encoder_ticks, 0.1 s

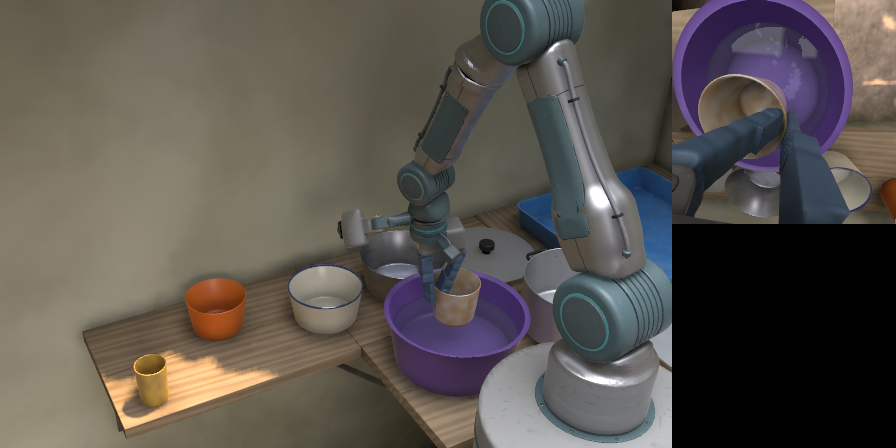R joints -44 26 130 -12 28 37, 327 257 967, 3 -11 -99, -30 95 -11, 4. Torso joints 264. Base. Camera -962 225 1906, 84 14 -52, 16 -99 0
1543,2339,3525,1915,2370,2470,4,264,0,0,2048

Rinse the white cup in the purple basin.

1549,2378,3525,1898,2331,2483,0,264,0,0,2048
